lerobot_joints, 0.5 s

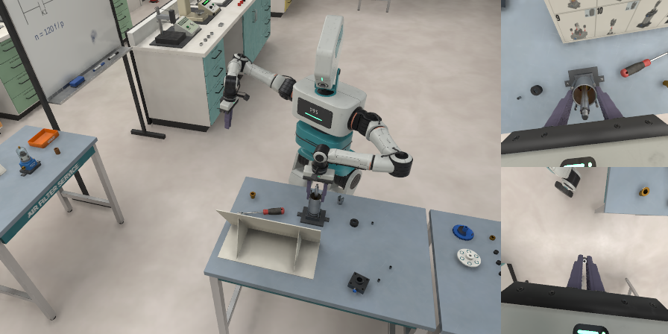R joints 142 71 -124 118 -77 100 -71, 374 -373 260, 5 -13 -99, 92 39 0, 9. L joints 98 55 -98 123 -87 86 96, 375 214 139, 0 0 -100, 48 -87 0, 55. Torso joints 364. Base. Camera 1392 861 1348, -52 -55 -65, -71 71 -3
{"right_j1.pos": 141.7, "right_j2.pos": 71.0, "right_j3.pos": -124.0, "right_j4.pos": 117.5, "right_j5.pos": -76.7, "right_j6.pos": 99.7, "right_j7.pos": -71.2, "right_grip.pos": 7, "left_j1.pos": 98.2, "left_j2.pos": 55.2, "left_j3.pos": -97.6, "left_j4.pos": 123.1, "left_j5.pos": -86.6, "left_j6.pos": 86.4, "left_j7.pos": 96.4, "left_grip.pos": 43, "t1.pos": 364.1, "forward.pos": 0.0, "left.pos": 0.0, "turn_left.pos": 0.0}

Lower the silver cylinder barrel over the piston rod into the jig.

{"right_j1.pos": 141.7, "right_j2.pos": 71.0, "right_j3.pos": -124.0, "right_j4.pos": 117.5, "right_j5.pos": -76.7, "right_j6.pos": 99.7, "right_j7.pos": -71.2, "right_grip.pos": 0, "left_j1.pos": 95.9, "left_j2.pos": 55.1, "left_j3.pos": -98.8, "left_j4.pos": 123.3, "left_j5.pos": -89.4, "left_j6.pos": 84.6, "left_j7.pos": 96.9, "left_grip.pos": 35, "t1.pos": 364.1, "forward.pos": -0.1, "left.pos": 0.0, "turn_left.pos": 0.0}
